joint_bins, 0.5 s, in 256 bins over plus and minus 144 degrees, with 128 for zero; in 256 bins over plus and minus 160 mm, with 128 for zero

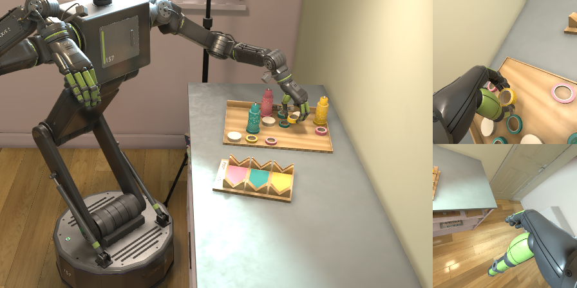R joints 117 81 -71 117 92 -98 36, 375 -360 412, 0 0 -100, 100 0 0, 96, tips 15 -12 123, 21 106 124, 4 106 125, -13 107 122, -28 104 102. L joints 26 52 -16 90 42 -67 21, 539 434 75, 1 1 -100, -99 -17 -1, 34, tips 15 -23 124, 23 -71 125, 6 -72 125, -10 -40 59, -21 -41 54. Torso joints 411. Base. Camera 1393 -1064 1081, -52 65 -56, 75 65 5

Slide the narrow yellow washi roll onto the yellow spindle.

128 128 128 128 128 128 128 255 128 128 128 128 128 128 128 128 128 128 128 128 128 128 128 141 130 129 113 135 125 114 51 128 128 128 128 128 128 128 128 128 127 127 125 128 127 126 128 128 128 128
